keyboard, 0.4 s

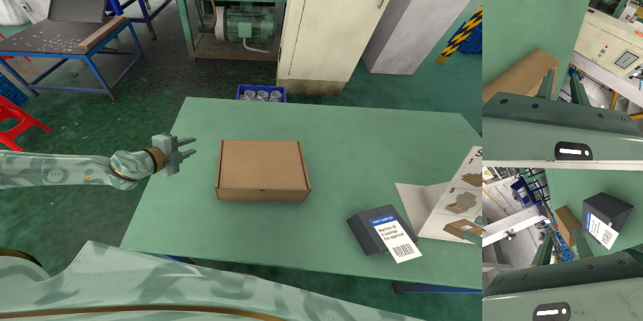R 511 410 108, -55 36 75, 13 93 -35, 40. L -159 451 380, 51 45 73, 9 -87 48, 30. Base. Head 11 54. Camera 609, 0 81 58, 100 0 0

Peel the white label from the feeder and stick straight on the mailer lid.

B -14 65 -9.1
